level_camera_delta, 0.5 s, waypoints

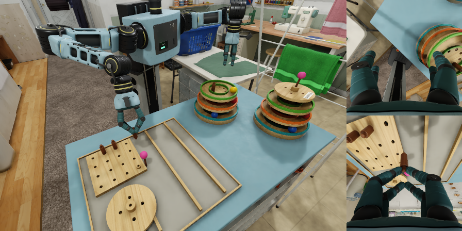R -155 406 427, 13 91 -38, 95 0 33, 5, tips 18 -11 130, 19 10 130, -19 7 129, -19 -5 129. L 287 331 880, 0 100 0, -23 0 -97, 112, tips 19 66 131, 19 -66 131, -19 -66 131, -19 66 131. Base. Camera 555, -2 63 77, 100 3 0

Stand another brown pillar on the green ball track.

R622458570500458499495t500505498i500493498m500497500r500503499 L500500500
